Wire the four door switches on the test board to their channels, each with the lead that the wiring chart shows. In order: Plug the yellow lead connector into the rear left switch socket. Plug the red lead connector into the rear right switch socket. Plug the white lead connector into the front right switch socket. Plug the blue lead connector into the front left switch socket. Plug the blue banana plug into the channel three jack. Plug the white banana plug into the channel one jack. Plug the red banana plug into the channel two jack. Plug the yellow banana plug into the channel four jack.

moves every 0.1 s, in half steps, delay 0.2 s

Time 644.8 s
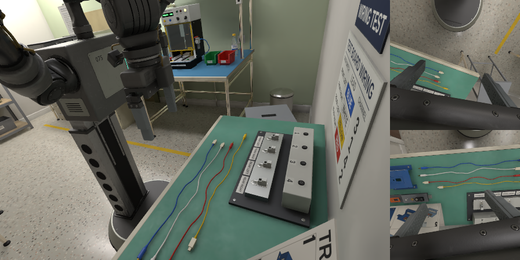C531 R472552343500600500530500595110e412473327 L456549449500600500530500595110e484468505

hold
B503500494
B509500480
B517499462
R501504494 B523499448
R501504491 B526499443
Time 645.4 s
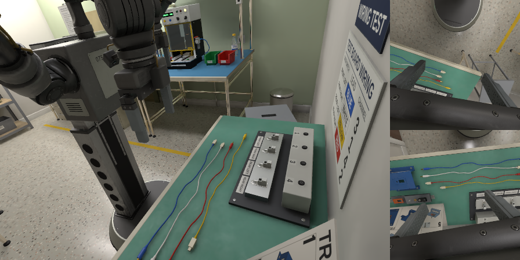C531 R469552340500600500534500594110e410473326 L458549445500600500534500594110e487468502

L500500496 B525499443
B522499450
B515499465
B507500484
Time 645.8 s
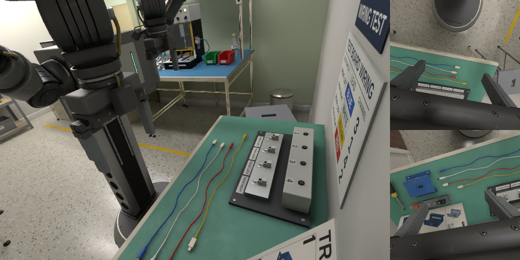C531 R458553320500600500549500587110e397473318 L465549427500600500549500587110e502468479

R501498505 L499500506
hold
hold
hold
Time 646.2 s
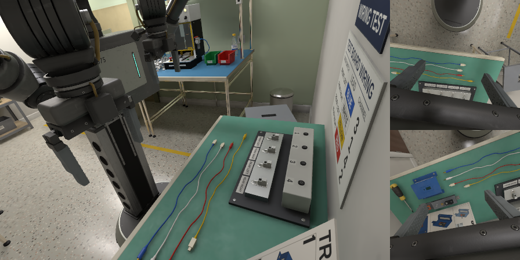C531 R454552317500600500553500585110e392473316 L466549422500600500553500585110e506468470

hold
hold
hold
hold
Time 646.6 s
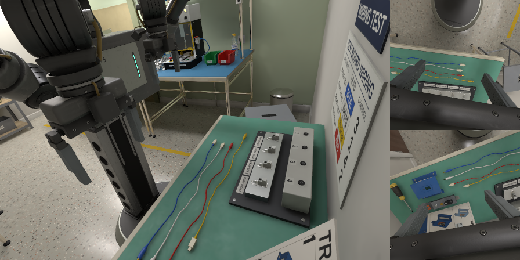C531 R454552316500600500553500585110e392473316 L466549422500600500553500585110e506468470

hold
R500500500
R500502500500500500460 L502500501500500500460
R509512501500492500460 L513506510500498500460
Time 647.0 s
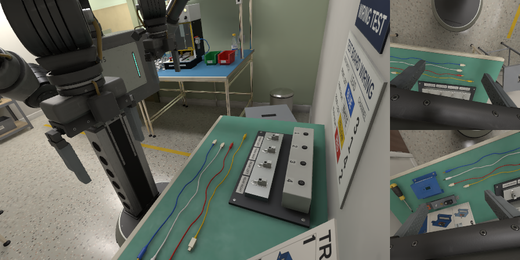C531 R454552317500600500553500585110e392473316 L466549423500600500553500585110e506468470

R520526505500482500460 L527514520501494503460
R531540506500454500460 L555528536506480510460
R537548508500422500460 L580540553510462519460e565548579
R534546508500400500461 L591546562511444529460e570556610
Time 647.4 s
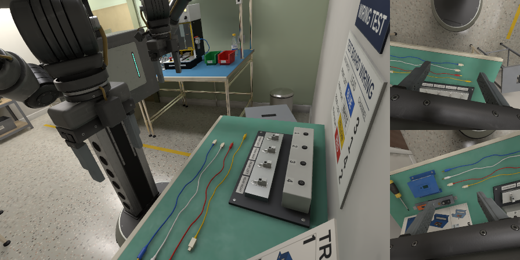C531 R456555317500600500546500589076e394474316 L469551425499600501551500586084e509469472

R529540510498392499500e533518498 L589544563510430536460e570572626
R522534510498390499500 L584542562507424541500e566590637
R518532508500390500500e526526492 L582544561503424543500
R518534506500390500500e525524493 L583544560497424542500
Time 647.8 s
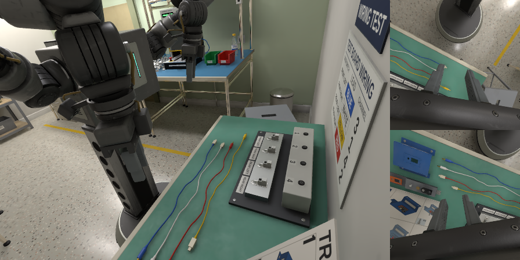C531 R463564319500600500480500598030e401478316 L486559437477597502513501599034e522481491

R518536506500388500500e521528491 L584544558490424541500
R515534506501388498500e518526492 L583544557485422538500
R512534507501390498500e516530488 L582544559481422537500
R511534504505388499500e517532487 L584544558474422533500
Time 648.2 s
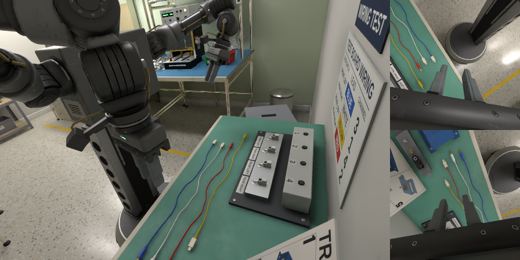C531 R466571320500600500418500557030e406482315 L503568448453586480461500592030e529501522

R512536503507388500500e519530490 L587544557471424530500
R513536501511388502500e525532493 L587542557474436522500
R512538500512388503500 L580540553480452514500
R511536497511390504500e542524511 L562530540487472506500
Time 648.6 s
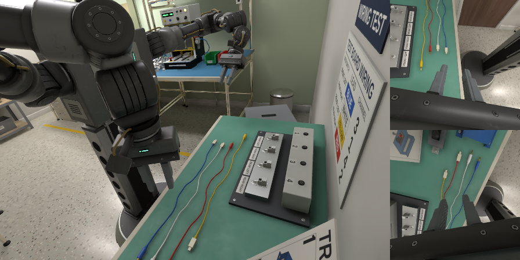C531 R469578321499600504401499485030e410488313 L520577460456568442420500560030e519521554

R511538497509390508500e552522518 L542520524
R511538497508390509500 L522510510498496499500
R512536495506390510500e562516533
R512536495503388511500e563516539
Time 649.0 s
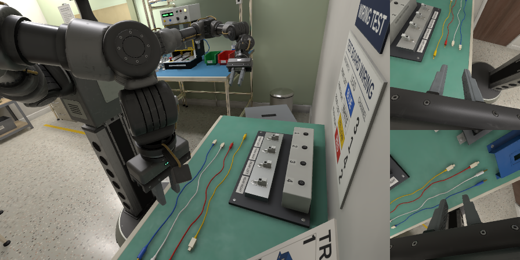C531 R471586321490599507439500421030e418493315 L531582467464561430411500545030e511528564

R512536495500390512500e559518538 L497498501500500500500
R512538495499388513500e555520536
R512540495497390512500e547516534 L500500500
R512542495495388513500e538518526
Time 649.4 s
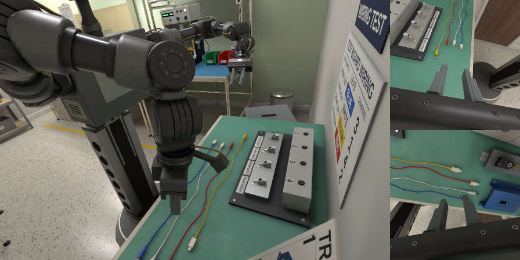C531 R474593320479598497510499401030e430497322 L531583468465562429411500545030e511529564

R513546494491392511500e529524517
R514556496490404510500e526538508
R513566498489424507500e521546503
R509560501494454503500e513552494
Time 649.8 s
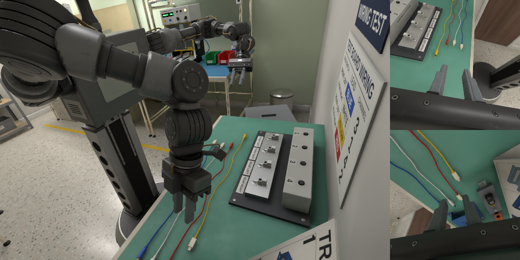C531 R476602319480595478575500434030e438501327 L531583468465561429411500545030e511528564

R504546500e508542493
R501526498500496500500e503524495
Re501508498
hold
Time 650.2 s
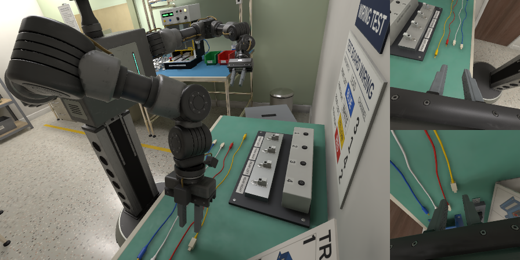C531 R478613319485594469590500457030e441510327 L531583467465562430411500545030e511529564

hold
R498510499497502501493
R499522497495502501500
R498536496491502504500
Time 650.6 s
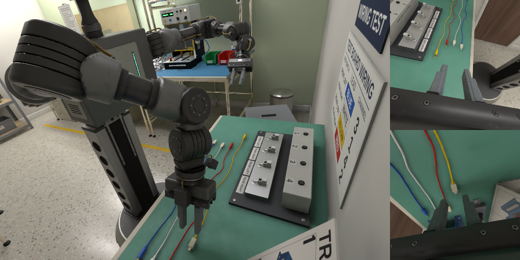C531 R478613319485594469590500457030e442511327 L531583468465562429411500545030e511528564

R500542496487504506500
R499544497
R501540498495502501500
R498530499497500501500
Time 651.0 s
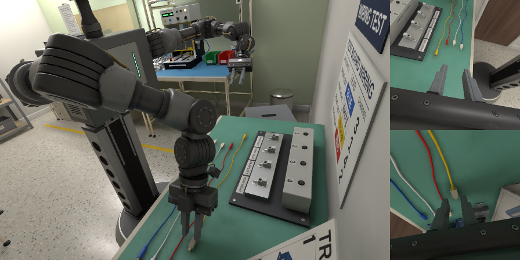C531 R478621318482591463589500455023e446516330 L531583467465562430411500545030e511528564

R497520501500500500477
R500508500500500500500
hold
R500500500
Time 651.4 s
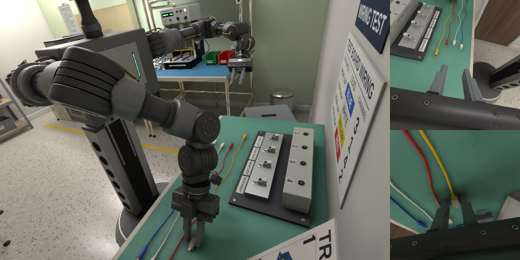C531 R477626318481591462589500455023e448522332 L531583467465562430411500545030e511528564

hold
hold
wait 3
R500486500
R501468503
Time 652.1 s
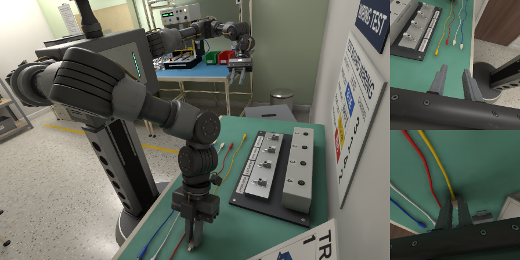C531 R478626318481591462589500455012e448522332 L531583467465562430411500545030e511528564

R508438507504504498500
R515414513510510494500
R524404526522528485500
R536408537536544474500
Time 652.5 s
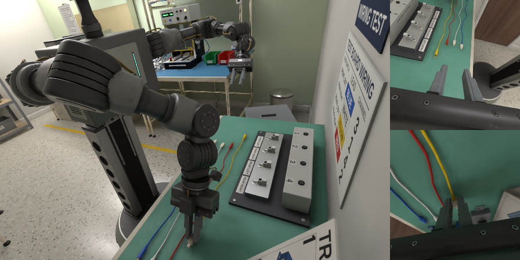C531 R478620318481591463589500454012e447518331 L531583467465562430411500545030e511528564

R547424546543554465500
R554440550545560459500
R560456556541562452500
R566464561538562446500
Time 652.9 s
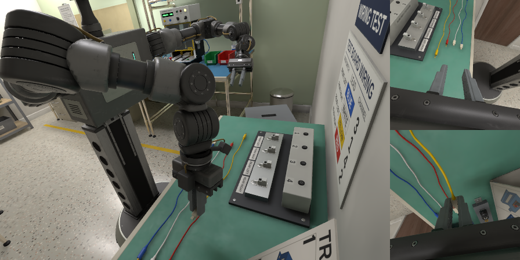C531 R485602325490598486574498433012e438507324 L531583468465561429411500545030e511528564

R570474566531562442500
R573480565525562441500
R575486566517562438500
R575488566512562435500e502548492
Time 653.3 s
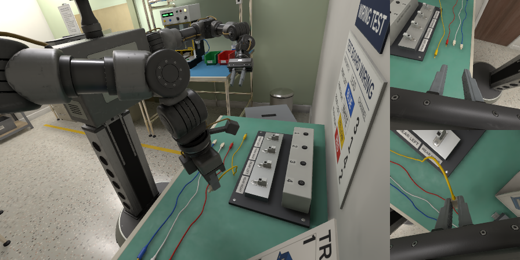C531 R497595337523597509540499408012e425511312 L531583467465561429411500545030e511528564

R575490566505562436500
R575492566498560436500
R578494566489560438500
R578498568486558441500
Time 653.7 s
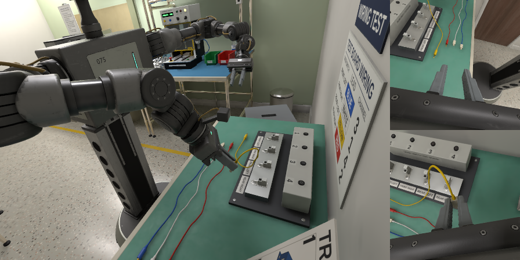C531 R512592349562578498498499400012e425520310 L531582467465562430411500545030e511528564

R585506577486544453500
R588520583488532465500
R570550566492518482500e574558619
R545574542e538542578
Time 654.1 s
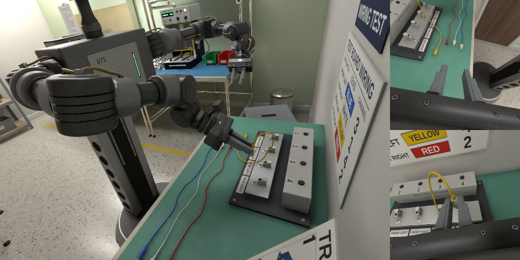C531 R527592362580550467462500407012e448530331 L531583467465562430411500545030e511528564

R520570518e516526540
R505552507e507516520
R500528504e502508508
hold
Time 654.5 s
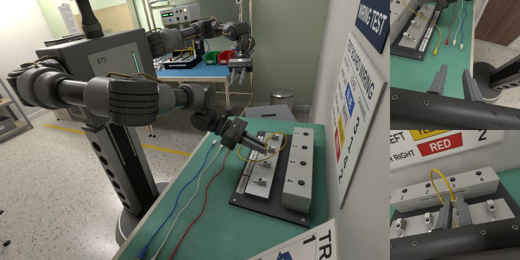C531 R538603371581542459454500411012e459539348 L531583468465562430411500545030e511529564

hold
hold
hold
hold
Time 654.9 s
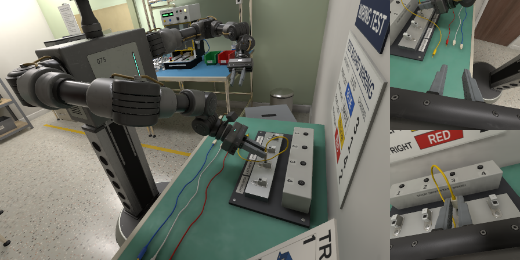C531 R538607372581542459455500411012e459540349 L531583468465562429411500545030e511528564

hold
R500500500498500499500
R499502497
R499508497
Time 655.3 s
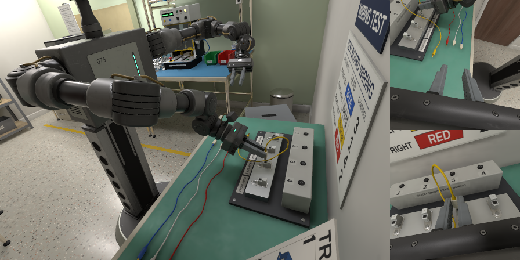C531 R538607372581543459455500411012e459540349 L531583468465562429411500545030e511528564

R499510497
R500510500
R500510500
R500510500
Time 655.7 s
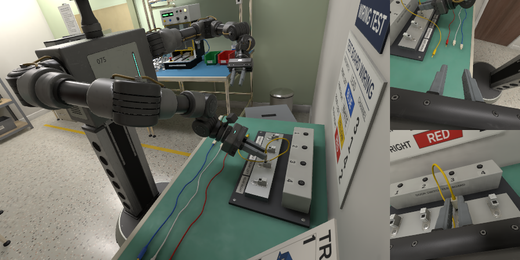C531 R538608372581542459455500411012e459540350 L531583468465562430411500545030e511528564

R500510500
R498512499
R498514499
R498516499501500503500
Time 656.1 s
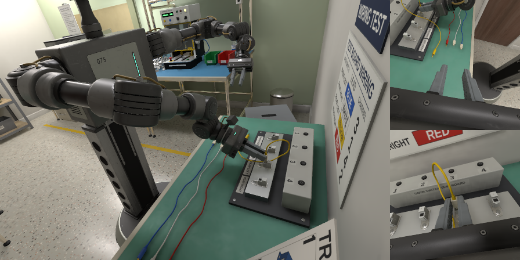C531 R538609372581542459455500411012e459541350 L531583468465562429411500545030e511528564

R498520499501500505500
R497522501503500506500
R497524501
R497522501
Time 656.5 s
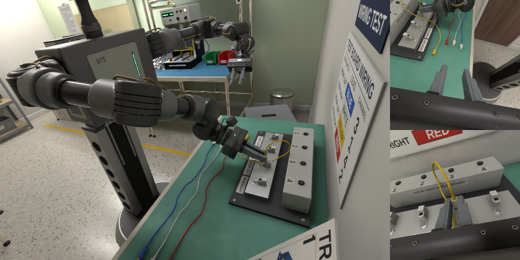C531 R538610372581541459455500411012e459542351 L531582468465562429411500545030e511528564

hold
hold
hold
hold
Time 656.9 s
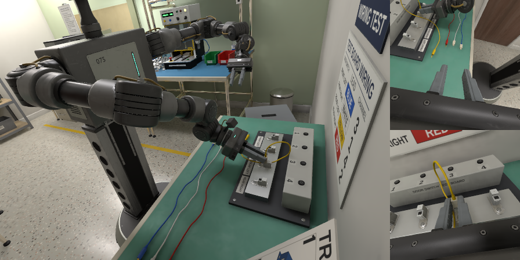C531 R538611372581541459455500411012e459542351 L531582468465562429411500545030e511528564

hold
hold
hold
hold
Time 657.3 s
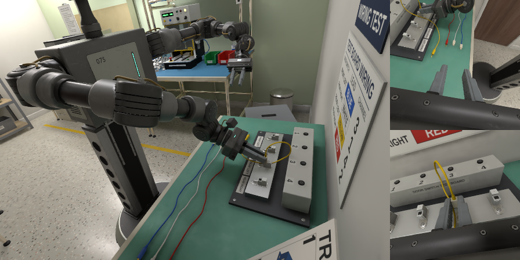C531 R538611372581541458455500411012e459542351 L531582468465562429411500545030e511528564

R497512501
R497504501503498506510
hold
R498500499
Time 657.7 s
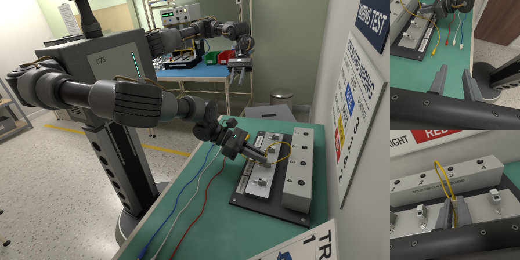C531 R538611372581541458455500411012e459542351 L531582468465562429411500545030e511528564

hold
R497496501
R486492508
R469480517499500502500
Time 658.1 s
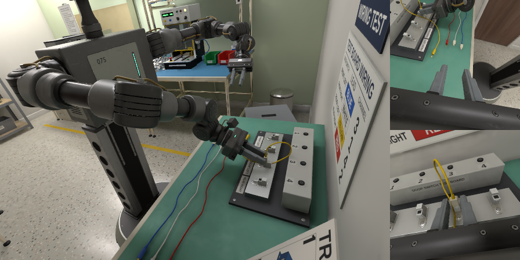C531 R538612372581543460455500411022e459541350 L531582468465562430411500545030e511528564

R445456528500494504500
R431430532503484506500e481502466
R435412520506464513500e461434420
R443412502506446522505e426384372
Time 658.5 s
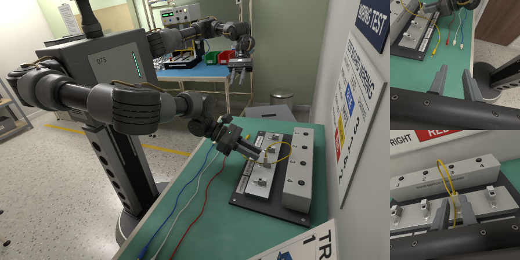C531 R532608375580545461457499410022e457545347 L532583468465561429411500545030e511528564

R442432473504434533500e379390342
R436450454503428539508e355420351
R432468438501426542500
R432476433497424542500
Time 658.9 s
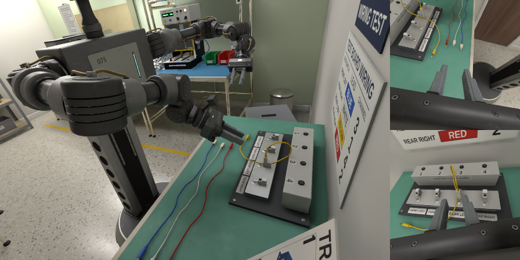C531 R520592376581557488486498401027e444529326 L532582468465561429411500545030e511528564

R434486430489424542500
R435490425485424542500
R435494421479426541500
R434496418475426539500
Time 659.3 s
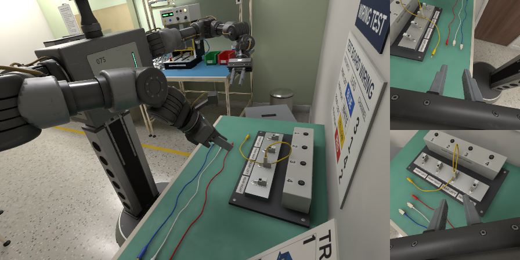C531 R507587363559578521536498407030e421519308 L531582467465562430411500545030e511528564

R433500413468428535500
R432502410462432534500e526428538
R425506401455450534500
R417510392449470533500
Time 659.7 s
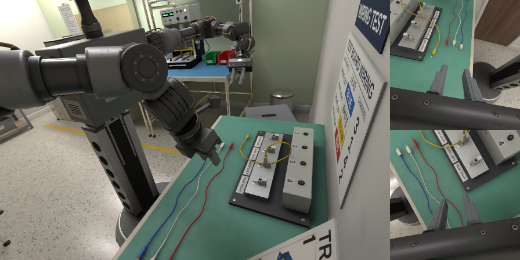C531 R494587347525593527576498436030e419508309 L531583467465562430411500545030e511528564

R411520386443486531500
R411532386444496530500
R418552395448500526500
R428572405458500520500
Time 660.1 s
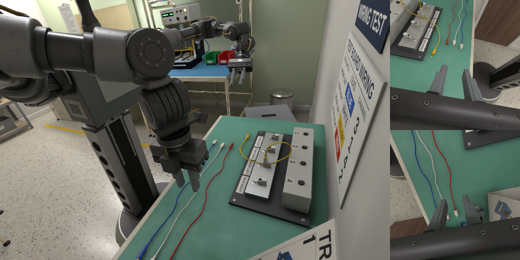C531 R479589327500600498590499457030e422497315 L531583468465561429411500545030e511528564

R444588429473500515500e517546494
R464590451486500508500
R480572475
R490550490
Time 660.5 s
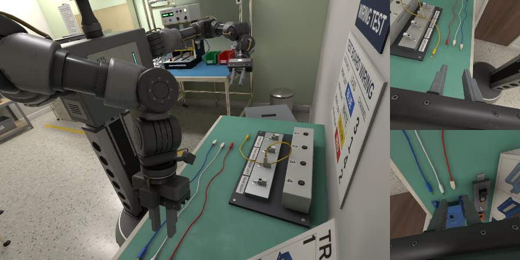C531 R465602309486595471590500457030e426502316 L531583468465562430411500545030e511528564

R497524498
hold
R500502500
hold
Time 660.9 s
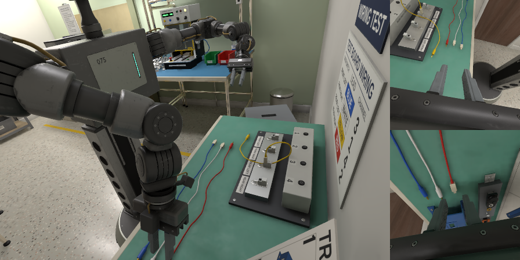C531 R462613305485594469590500457030e427509314 L531583467465562430411500545030e511529564

hold
R499510497497500501493
R498522496495500501500
R498536496491502504500
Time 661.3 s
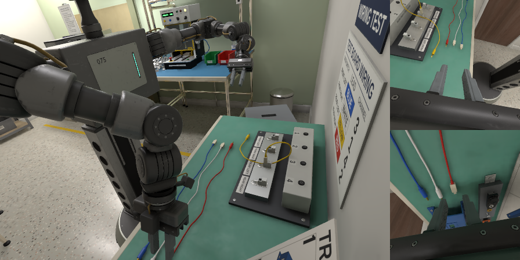C531 R462613305485594469590500457030e427510314 L531583467465562430411500545030e511529564

R498546496488502505500
R498548496490502506500e526546511
R497544498e512550500
R498532499e504536498
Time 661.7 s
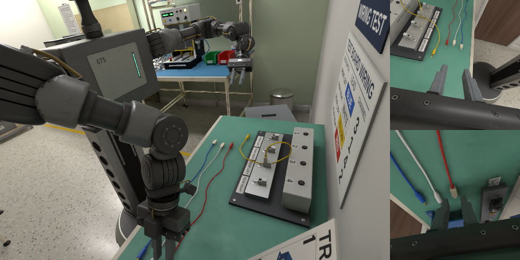C531 R462620304483592464590499456023e432515316 L531583467465562430411500545030e511529564

R498520499500500500477e503520499
R500508500e502506501
R500506500e498508496
Re500504500
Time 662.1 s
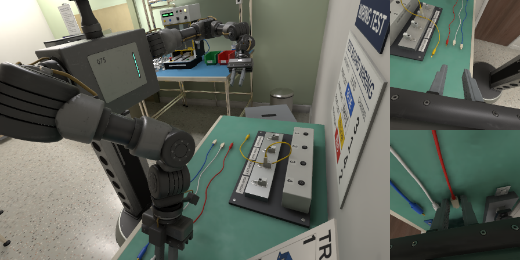C531 R462626304481591462590500455023e433522316 L531583467465562430411500545030e511529564

hold
hold
hold
hold
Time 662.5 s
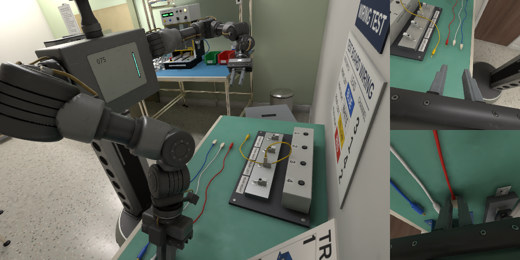C531 R461626304481590462590500456012e433522316 L531583468465562429411500545030e511529564

R501492498
R503474499
R509440505504504498500
R515412513508510493500
R529400526522526485500
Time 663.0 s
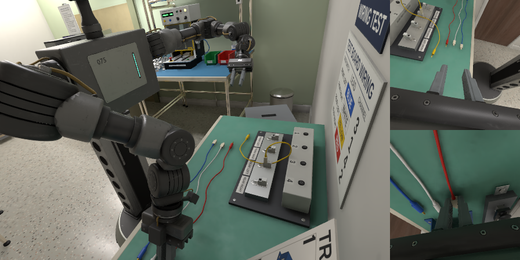C531 R462625304481591462590500456012e433520316 L531583467465562430411500545030e511529564

R543406534535544476500
R557422542545556466500
R563440548546560457500
R568454553542562451500
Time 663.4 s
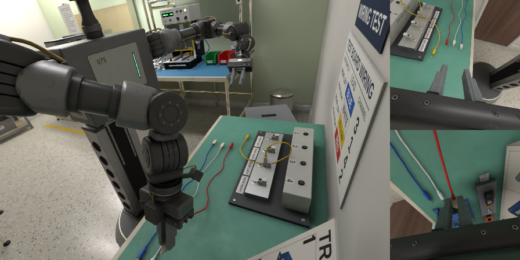C531 R467607309485596477581498441012e426509314 L531583468465561429411500545030e511529564

R574464556537562448500
R579472559531562442500
R581480560526562439500
R582486561518562437500
